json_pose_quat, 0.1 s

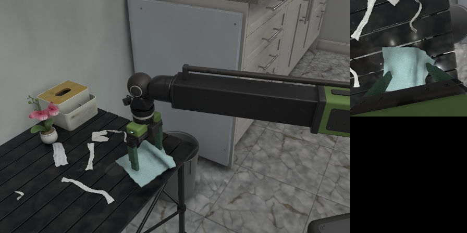R 457 746 524, 0 0 -100, 68 -73 0, 110. Camera -333 810 1208, 81 -16 -56, -21 -98 -2
{"arm": {"position": [0.457, 0.746, 0.524], "rotation": [0.001, 0.930, 0.367, -0.002], "gripper": 0.110}}

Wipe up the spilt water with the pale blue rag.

{"arm": {"position": [0.456, 0.749, 0.524], "rotation": [0.000, 0.930, 0.367, -0.002]}}
